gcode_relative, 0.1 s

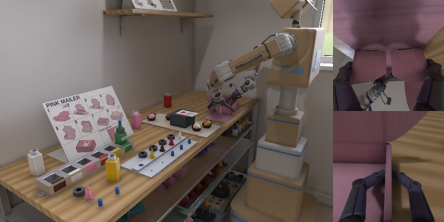R 469 -121 26, 75 11 -65, 15 -99 0, 4, tips 0 -12 145, 0 9 144. L 400 86 33, 11 -70 -71, 99 15 0, 126, tips 0 87 138, 0 -85 139. Base. Camera -286 1677 578, 56 -77 -31, -81 -58 -1

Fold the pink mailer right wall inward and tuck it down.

T1 G91 G1 X0.0 Y-0.1 Z-2.5 A0.0 B0.0 C0.0 S0.0
T1 M100 (thumb) 0.0 1.4 -1.3
T1 M100 (index) 0.0 1.9 1.8
